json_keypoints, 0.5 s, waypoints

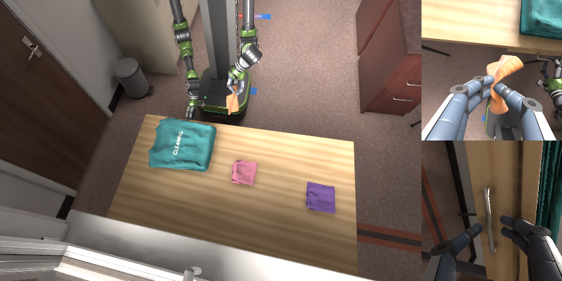R 660 -56 709, 96 1 -27, 27 0 96, 30, tips 0 -24 145, 12 23 146, -12 23 146. L 566 236 942, 28 0 -96, 0 -100 0, 0, tips 0 11 145, 12 -4 147, -12 -4 147. Base. Camera 1382 398 2022, -41 -20 -89, -22 97 -11
{"right": {"points": [544.4, -56.7, 742.0, 652.9, -55.7, 685.1, 666.6, -55.7, 733.0], "thumb": [0.0, -24.2, 145.3], "index": [11.5, 22.5, 146.2], "middle": [-11.5, 23.0, 146.3]}, "left": {"points": [532.7, 235.4, 1057.6, 565.8, 225.8, 942.2, 565.7, 245.8, 942.3], "thumb": [0.0, 10.7, 145.1], "index": [11.5, -4.0, 147.0], "middle": [-11.5, -3.8, 146.7]}, "base": [0.0, 0.0, 0.000]}

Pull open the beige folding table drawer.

{"right": {"points": [549.3, -56.2, 739.9, 657.8, -55.2, 682.9, 671.6, -55.2, 730.8], "thumb": [0.0, -23.8, 144.9], "index": [11.5, 22.9, 146.3], "middle": [-11.5, 23.4, 146.4]}, "left": {"points": [533.0, 235.3, 1057.1, 566.1, 225.7, 941.8, 566.0, 245.7, 941.8], "thumb": [0.0, -6.3, 137.1], "index": [11.5, 11.4, 139.1], "middle": [-11.5, 10.1, 139.8]}, "base": [0.0, 0.1, 0.000]}
